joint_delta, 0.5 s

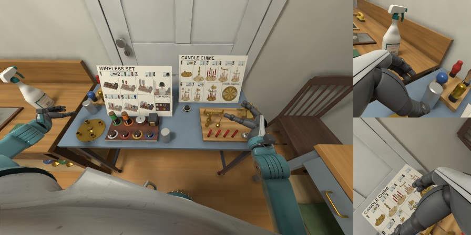R joints -2 15 -16 124 -4 -28 107, 491 -120 261, 61 79 -6, 79 -61 -6, 96, tips 15 -12 123, 21 106 124, 4 106 125. L joints -47 51 35 97 0 -19 139, 348 668 153, 83 -10 -56, -12 -99 0, 60, tips 15 -9 125, 21 -84 125, 4 -85 125. Torso joints 359. Base. Camera 122 21 627, 58 17 -80, 28 -96 0

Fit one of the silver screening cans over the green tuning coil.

L523610437280565702500499t500500500i499499500m500500500 B500500500
